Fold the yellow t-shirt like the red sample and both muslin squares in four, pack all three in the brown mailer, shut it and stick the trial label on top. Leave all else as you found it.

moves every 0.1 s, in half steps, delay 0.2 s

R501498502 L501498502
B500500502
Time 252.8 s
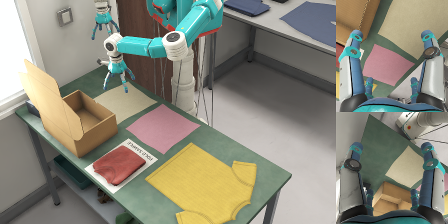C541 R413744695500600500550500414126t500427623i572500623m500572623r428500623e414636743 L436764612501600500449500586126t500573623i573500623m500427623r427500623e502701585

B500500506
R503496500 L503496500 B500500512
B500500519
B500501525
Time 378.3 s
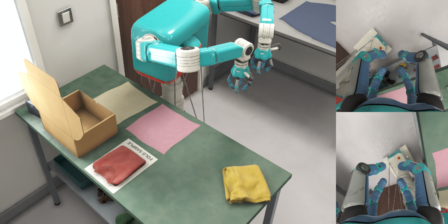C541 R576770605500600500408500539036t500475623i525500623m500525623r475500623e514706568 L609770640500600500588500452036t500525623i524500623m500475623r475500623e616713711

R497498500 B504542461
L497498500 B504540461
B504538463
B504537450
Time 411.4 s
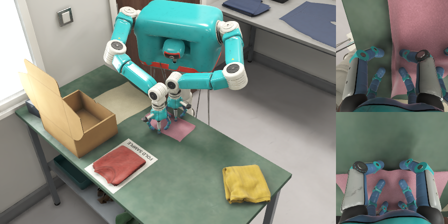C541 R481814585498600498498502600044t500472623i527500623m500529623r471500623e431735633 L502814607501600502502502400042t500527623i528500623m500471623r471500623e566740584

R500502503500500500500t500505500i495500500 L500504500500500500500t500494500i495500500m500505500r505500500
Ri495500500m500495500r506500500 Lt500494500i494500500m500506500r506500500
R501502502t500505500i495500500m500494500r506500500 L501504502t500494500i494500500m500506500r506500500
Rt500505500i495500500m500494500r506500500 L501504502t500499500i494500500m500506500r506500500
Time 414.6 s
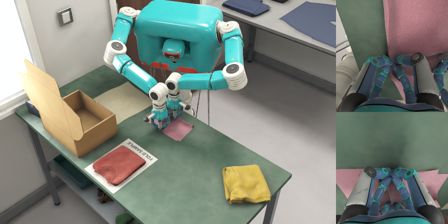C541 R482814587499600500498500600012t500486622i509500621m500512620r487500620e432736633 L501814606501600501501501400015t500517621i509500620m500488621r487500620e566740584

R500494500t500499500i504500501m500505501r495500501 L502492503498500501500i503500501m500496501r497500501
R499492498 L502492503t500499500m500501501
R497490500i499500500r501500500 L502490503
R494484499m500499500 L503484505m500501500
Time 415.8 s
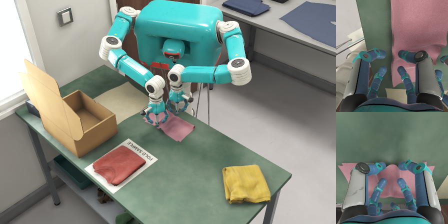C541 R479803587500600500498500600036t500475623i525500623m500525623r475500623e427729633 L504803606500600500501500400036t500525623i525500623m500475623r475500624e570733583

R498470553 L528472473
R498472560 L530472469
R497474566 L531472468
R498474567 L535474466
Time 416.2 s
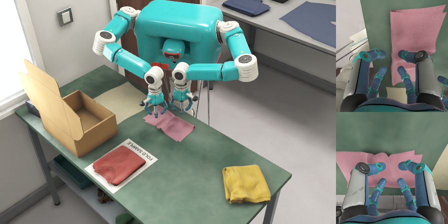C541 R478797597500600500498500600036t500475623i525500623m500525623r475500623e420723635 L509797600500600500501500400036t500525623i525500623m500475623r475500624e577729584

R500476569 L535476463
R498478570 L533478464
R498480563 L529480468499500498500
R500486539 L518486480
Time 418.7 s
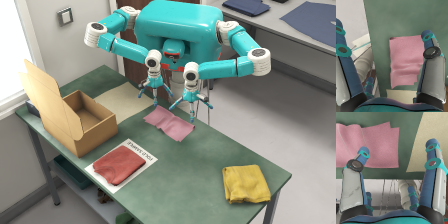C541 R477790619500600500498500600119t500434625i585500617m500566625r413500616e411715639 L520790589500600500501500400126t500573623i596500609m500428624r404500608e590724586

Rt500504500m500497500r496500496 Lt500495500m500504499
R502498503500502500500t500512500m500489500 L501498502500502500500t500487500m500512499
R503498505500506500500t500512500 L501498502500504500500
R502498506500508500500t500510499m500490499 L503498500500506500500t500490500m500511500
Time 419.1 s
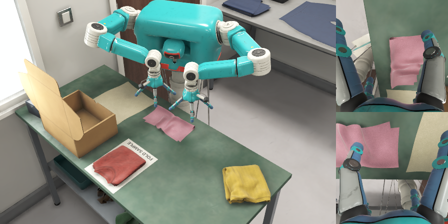C541 R477790619500600500498500600126t500429623i596500609m500572624r405500609e411715639 L520790589500600500501500400126t500572623i596500609m500428624r404500608e590724586

R502498506498508501500t500507499m500490499 L503498500500508500500t500493500m500512500
R503498508498508501500t500505500m500490500 L503498500500508500500t500495500m500512500
R504498509500508500500t500505500m500489500 L504498502498510501500t500495500m500512500
R503500508500510500500t500505500m500488500 L504500502498510501500t500495500m500512500
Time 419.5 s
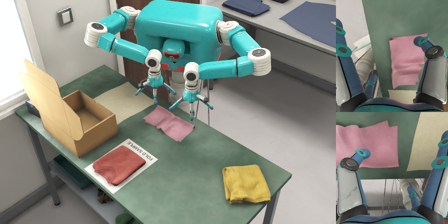C541 R478791619500600500503500600102t500442623i596500609m500558623r404500608e411715639 L520790589500600500497500400102t500558623i596500609m500443623r404500608e591724586

R503500508500512500500t500507500m500489500 L501500502500512500500t500493500m500512500
R504500509500512500500t500508500m500488500 L501502502500512500500t500492500m500512500e500498500
R504502509500514500500t500508500m500488500 L504502502500512500500t500491500m500512500
R504504509500514500500t500507500m500488500 L504502502500514500500t500492500m500512500
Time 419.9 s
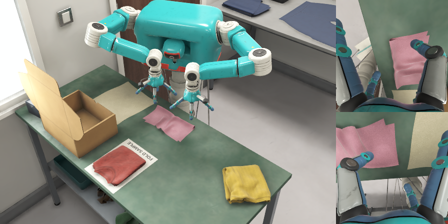C541 R478791621500600500511500599083t500449623i596500609m500545623r404500608e412714639 L520791589500600500489500401081t500551623i596500609m500457623r404500608e591724586

R504504509500514500500t500507500m500488500 L504504502500514500500t500492500m500512500
R504504509499514498500t500511500m500492500 L503506500500514500500t500488500m500505500
R504504509499516498500t500512500m500494500 L504506502500514500500t500488500m500505500
R504506509500516500500t500512500m500496500 L502506503500516500500t500488500
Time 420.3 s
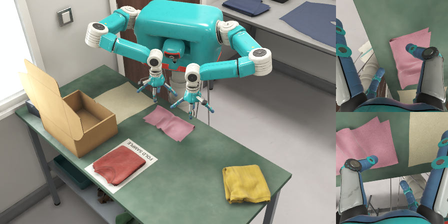C541 R479792623500600500521500598061t500458623i596500609m500532623r404500608e412715639 L521792589500600500479500402057t500541623i596500609m500470623r404500608e592724586

R507506510500516500500t500504499m500494498 L502506503500516500500t500497499m500508498
R507506510500516500500t500513495i497500502m500478491r502500502 L502508503500516500500t500487495i497500503m500522491r502500502
R506508508500516500500t500503500i501500500m500498500r499500500 L502508503500516500500t500496499i501500500m500504499r501500500
R506508508500516500500t500511497i498500502m500487495r502500502 L502508503500516500500t500488496i497500503m500512494r502500502
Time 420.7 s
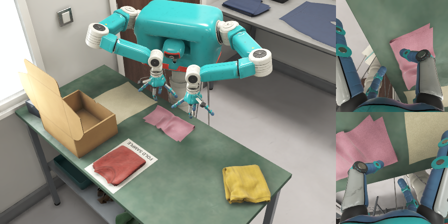C541 R480794624500600500533500595041t500471623i596500609m500526623r404500608e413716638 L522794589500600500468500405039t500528623i596500609m500475623r404500608e592725586

R506508508500516500500t500498503i502500498m500510504r499500499e512500496 L502508503500516500500t500502502i501500499m500488504r499500499
R505510507500514500500i501500499 L502510503498514501500t500503502r497500497
R506510505500512500500t500496502r499500499 L502512503498512501500r497500497
R505514507500512500500 L502514503500512500500
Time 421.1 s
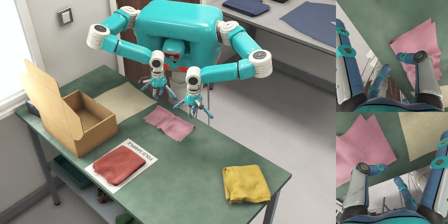C541 R481796626500600500544500590022t500479621i595500610m500514620r405500609e414716638 L522796589500600500456500410019t500519620i594500611m500487619r406500611e592727586

R505516507500512500500 L502514503500512500500i502500498r497500497
R506516505500512500500 L502516503499512498500
R506516505500512500500 L502516506499512498500
R505516504500510500500 L501516504500510500500i503500498
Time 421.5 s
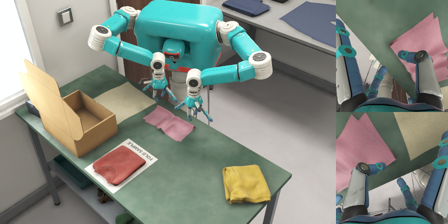C541 R482800627500600500552500585035t500475623i596500608m500524623r404500608e416718637 L522800589499600500448500414035t500525623i595500610m500476623r406500611e592729586

R505516504498508501500 L502516503500510500500
R503516505498508501500 L502516503500508500500i502500498
R503514505500510500500 L502514503500508500500
R502512503500508500500 L500512503500508500500
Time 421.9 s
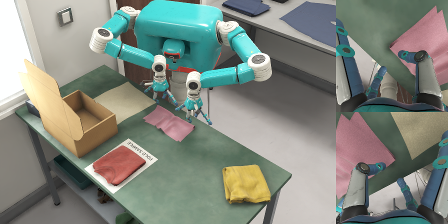C541 R483804627500600500559500581035t500475623i596500608m500524623r404500608e418721636 L523804590500600500441500419036t500525623i596500609m500475623r406500610e592731586

R504510502500506500500 L500510503500508500500
R505510504500506500500 L502510503
R502508503500504500500 L502508503498504501500e500500500
R501504502
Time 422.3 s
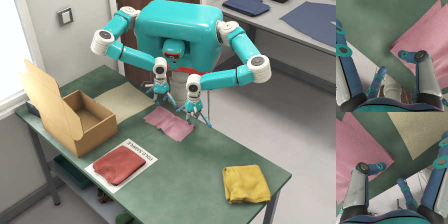C541 R484807628500600500564500577035t500475623i596500608m500524623r404500608e418723635 L523807590500600500436500423036t500525623i596500608m500475623r406500610e591733586

R501500502499502498500
hold
R498496501500500500500
hold
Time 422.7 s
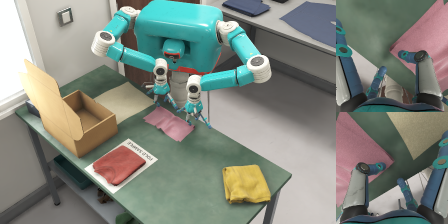C541 R484809628500600500565500576035t500475623i596500608m500524623r404500608e419724635 L523809591500600499435499424036t500525623i596500608m500475623r406500610e591733586

hold
R501498502
R501504502 L498504501
R500512500 L498512501
R499516498 L497518500502500499500
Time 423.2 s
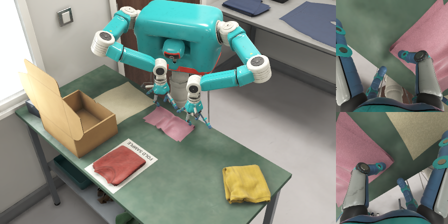C541 R484809628500600500565500576035t500475623i596500608m500524623r404500608e419724635 L523809591500600499435499424036t500525623i596500608m500475623r406500610e591733586

R499516498 L499518498
R500514500 L500516500500502500500
R500514500 L500514500
R500510500 L500510500500500500500
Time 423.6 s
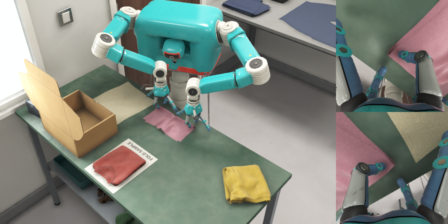C541 R484812628500600500565500576035t500475623i596500608m500524623r404500608e419727635 L522812590500600500435500424036t500525623i596500608m500475623r406500610e590735586

R500504500 L500506500
R501504502 L501506502
Rt500499501m500501500 Lt500502501
L501504502m500500501
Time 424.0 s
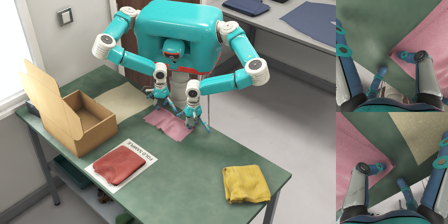C541 R484814627500600499565501576035t500476622i596500608m500524623r404500608e419728635 L522814590500600500435500424035t500523622i596500608m500475623r406500610e590736586

hold
R501502502t500498501 Lt500503502
L501502502
Lm500500501
hold
Lt500504502
L501504502
Rt500497501
Rt500497502 Lt500504501
hold
Lt500505501
Rt500503501m500496500 Lt500497501m500505500r498500498
R500502500t500505500 Lt500496500m500506500
Rt500506500m500495500 Lt500495500
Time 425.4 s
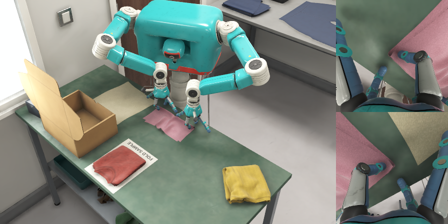C541 R484814628500600499565501576036t500476623i596500608m500525623r404500608e419728635 L522814590500600500435500424035t500524623i596500608m500476623r406500610e590736586

Rt500506500m500495500 L502504503t500494500m500506500
Rt500505500m500495500 Lt500495500m500506500
Rt500505500m500495500 Lt500495500m500506500
Rt500505500m500495500 Lt500495500m500506500
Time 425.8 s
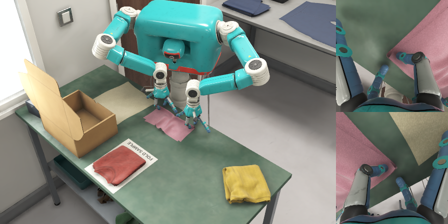C541 R484814627500600499565501576025t500482623i596500608m500520623r404500608e419728635 L522814590500600500435500424025t500519623i596500608m500481623r406500610e590736586

Rt500504500m500495500 Lt500495500m500506499
Rt500504500m500495500 Lt500496500m500506499
Rt500504501m500495500 Lt500496501m500506500
R501500504m500495500 Lt500496500m500505500
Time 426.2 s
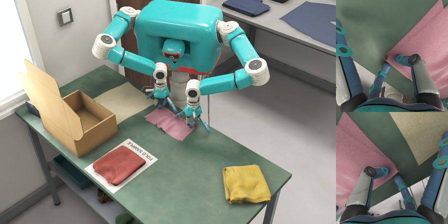C541 R484814627500600499565501576013t500488623i596500608m500515623r404500608e419728635 L522814590500600500435500424012t500513623i596500608m500487623r406500610e590736586

Rt500504501m500495500 Lt500496501m500505500
Rt500504500m500494499 Lt500501500m500506499
Rt500505500m500493499 Lm500507501
Rt500500499m500493499 Lt500493496i499500501m500511494r498500498
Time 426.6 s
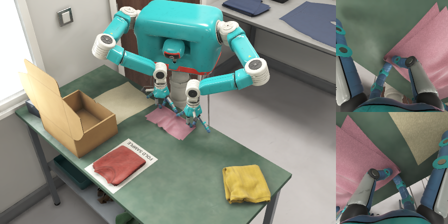C541 R484814627500600499565501576004t500493623i596500608m500511624r404500608e419728635 L522814590500600500435500424003t500508623i596500608m500492624r406500610e590736586

Rt500508496i499500501m500487493r501500501 Lt500479487i496500504m500527479r501500500
Rt500521485i497500503m500470477r503500503 L500504500t500469477i495500504m500536460r503500502
Rt500531475i495500504m500461459r505500504 Lt500468473i495500504m500539454r505500504
Rt500532472i495500504m500459455r505500504 Li495500504m500539455r504500503
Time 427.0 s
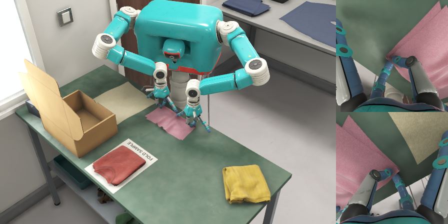C541 R484814628500600500565500576000t500494623i596500608m500507624r404500608e419728635 L522814590500600500435500424000t500508623i596500609m500495624r407500611e590736586

R498502501t500531472i495500504r505500504 Li495500504m500539456r503500502
Ri495500504r505500504 L503504498i495500504m500540457
R500502503t500528474i494500504r505500504 Li494500504r501500500
Ri494500504r506500504 Li495500503
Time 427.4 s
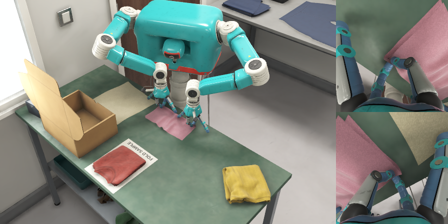C541 R484814627500600499565501576000t500498622i591500613m500507623r409500613e419728635 L522814590500600500435500424000t500506622i590500614m500494623r414500617e590736586

Ri494500504r506500504
Ri494500503r505500503 Lt500471474i496500502
R500504503i494500503r505500503 Li495500502
Ri495500503 Li495500502
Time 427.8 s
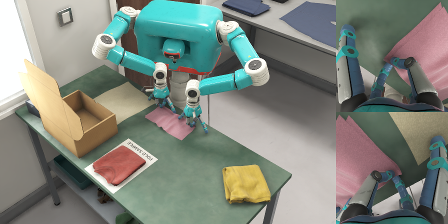C541 R484814627500600499565500576000t500498622i585500617m500507623r415500617e419728635 L522814590500600500435500424000t500506622i584500618m500494623r419500620e590737586

R498502501i495500503r503500502 L502504503i495500502
Ri496500502 Li496500502
Ri498500501
hold
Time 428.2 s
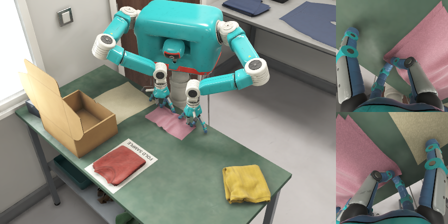C541 R484814628500600500565500576000t500498622i579500621m500507623r419500620e419728635 L522814590500600500435500424000t500505622i578500620m500495622r419500620e590737586

Ri499500500r500500499
Ri499500500r499500499
Rr500500499
Rr503500501
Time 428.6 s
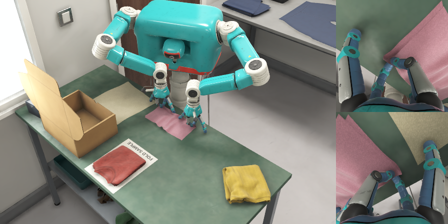C541 R484814628500600500565500576000t500498622i576500622m500507623r420500620e419728635 L522814590500600500435500424000t500506622i575500622m500495622r419500620e590737586

Rr504500502
R497496500r504500502 L502496499
R496488498 L500490497
R496480498 L498480497m500539457
R496474498 L498472497
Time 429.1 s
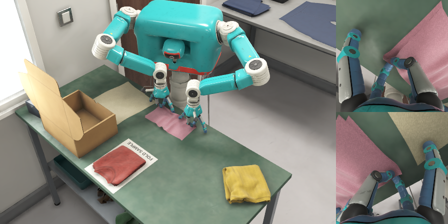C541 R484814627500600500565500576000t500498622i575500622m500507623r423500621e419728635 L522814590500600500435500424000t500506622i575500622m500495622r419500620e590736586

R496470498 L498470497
R496466498501500502500 L499468496m500538458
R496464498 L500464497t500473476
R498462501 L500460500
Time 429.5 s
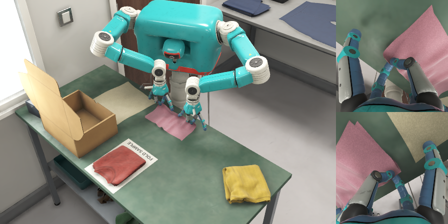C541 R483808627500600500565500576000t500498622i575500622m500507623r424500622e417725636 L522809589500600500435500424000t500504621i575500622m500496622r419500620e590734586

R500460503 L500458500
R500460503 L501458502
R500458503 L504458502
R501456504 L504456502
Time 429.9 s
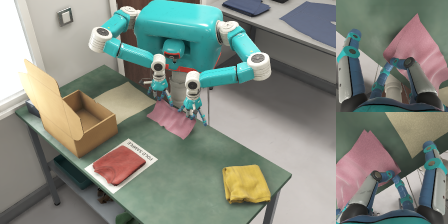C541 R482800626500600500565500576000t500498622i575500622m500507623r424500622e416720637 L521801589500600500435500424000t500504621i575500622m500496622r419500620e591729586

R503458505 L505458504
R503458505 L507458503
R502460506 L505460504
R502462506 L505460504
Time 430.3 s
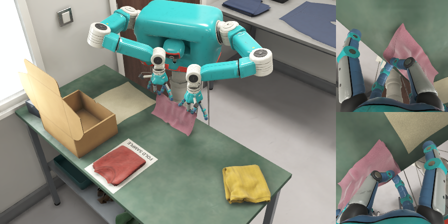C541 R483791627499600500565500576000t500498622i575500622m500507623r424500622e415714638 L522792589500600500435500424000t500504621i575500622m500496622r419500620e593725587

R503464508 L505464504
R505466507 L506466505
R505470507 L506470505
R503474508 L506474505
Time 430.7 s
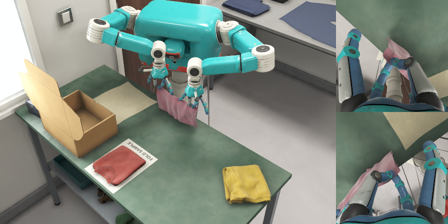C541 R483784628499600500565500576000t500498622i575500622m500507623r424500622e415710639 L523784590500600500435500424000t500504621i575500622m500496622r419500620e594720588

R503478508 L506478505e503482505
R505482507 L507482503
L504488502
hold
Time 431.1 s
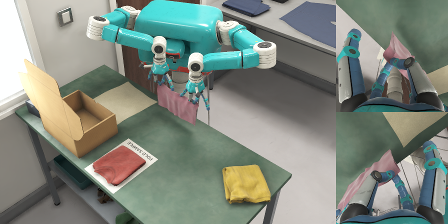C541 R484779629500600500565500576000t500498622i575500622m500507623r424500622e415707640 L524779591500600500435500424000t500504621i575500622m500496622r419500620e596717589

hold
R500498503
hold
hold
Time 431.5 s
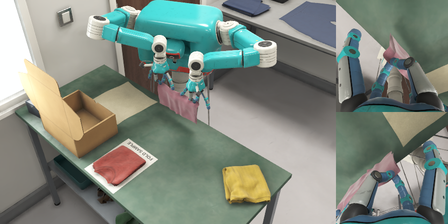C541 R484778629500600500565500576000t500498622i575500622m500507623r424500622e415706640 L524778591500600500435500424000t500504621i575500622m500496622r419500620e596716589

hold
hold
hold
hold
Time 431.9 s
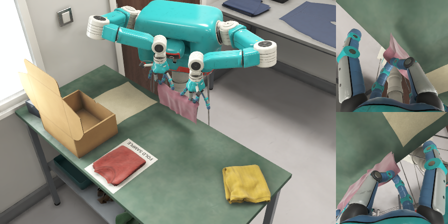C541 R484778629500600500565500576000t500498622i575500622m500507623r424500622e415706640 L524778591500600500435500424000t500504621i575500622m500496622r419500620e596716589

hold
hold
hold
hold
